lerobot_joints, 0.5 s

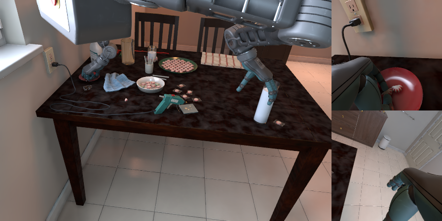R joints 80 52 -107 111 -132 95 -43, 486 -292 232, 1 3 -100, 35 -94 -2, 96, tips 15 -12 123, 21 106 124, 4 106 125, -13 107 122. L joints 47 68 -112 87 -108 69 33, 187 547 3, 3 30 -95, 100 -9 0, 2, tips 18 -32 106, 19 -54 108, 7 -44 68, -10 -41 60. Torso joints 571. Base. Camera -262 -703 649, 53 65 -55, 80 -60 6
{"right_j1.pos": 80.1, "right_j2.pos": 51.7, "right_j3.pos": -106.6, "right_j4.pos": 111.4, "right_j5.pos": -131.6, "right_j6.pos": 94.7, "right_j7.pos": -43.0, "right_grip.pos": 100, "right_thumb_x.pos": 14.9, "right_thumb_y.pos": -12.0, "right_thumb_z.pos": 123.1, "right_index_x.pos": 21.1, "right_index_y.pos": 105.6, "right_index_z.pos": 124.2, "right_middle_x.pos": 3.9, "right_middle_y.pos": 106.3, "right_middle_z.pos": 125.3, "right_ring_x.pos": -12.5, "right_ring_y.pos": 106.7, "right_ring_z.pos": 121.6, "left_j1.pos": 47.2, "left_j2.pos": 68.5, "left_j3.pos": -111.9, "left_j4.pos": 87.4, "left_j5.pos": -108.3, "left_j6.pos": 69.4, "left_j7.pos": 33.4, "left_grip.pos": 2, "left_thumb_x.pos": 17.8, "left_thumb_y.pos": -31.9, "left_thumb_z.pos": 106.2, "left_index_x.pos": 18.8, "left_index_y.pos": -54.3, "left_index_z.pos": 108.2, "left_middle_x.pos": 6.7, "left_middle_y.pos": -43.8, "left_middle_z.pos": 67.6, "left_ring_x.pos": -10.0, "left_ring_y.pos": -41.1, "left_ring_z.pos": 60.2, "t1.pos": 571.0, "forward.pos": 0.0, "left.pos": 0.0, "turn_left.pos": 0.0}

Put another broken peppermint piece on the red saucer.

{"right_j1.pos": 80.2, "right_j2.pos": 51.8, "right_j3.pos": -106.6, "right_j4.pos": 111.4, "right_j5.pos": -131.6, "right_j6.pos": 94.7, "right_j7.pos": -43.0, "right_grip.pos": 100, "right_thumb_x.pos": 14.9, "right_thumb_y.pos": -12.0, "right_thumb_z.pos": 123.1, "right_index_x.pos": 21.1, "right_index_y.pos": 105.6, "right_index_z.pos": 124.3, "right_middle_x.pos": 3.9, "right_middle_y.pos": 106.3, "right_middle_z.pos": 125.3, "right_ring_x.pos": -12.6, "right_ring_y.pos": 106.7, "right_ring_z.pos": 121.6, "left_j1.pos": 47.0, "left_j2.pos": 68.3, "left_j3.pos": -112.0, "left_j4.pos": 87.2, "left_j5.pos": -108.5, "left_j6.pos": 69.2, "left_j7.pos": 33.8, "left_grip.pos": 15, "left_thumb_x.pos": 16.9, "left_thumb_y.pos": -23.2, "left_thumb_z.pos": 106.6, "left_index_x.pos": 17.8, "left_index_y.pos": -65.4, "left_index_z.pos": 108.2, "left_middle_x.pos": 6.6, "left_middle_y.pos": -43.9, "left_middle_z.pos": 69.6, "left_ring_x.pos": -9.9, "left_ring_y.pos": -41.1, "left_ring_z.pos": 62.1, "t1.pos": 570.8, "forward.pos": -0.1, "left.pos": 0.0, "turn_left.pos": 0.0}
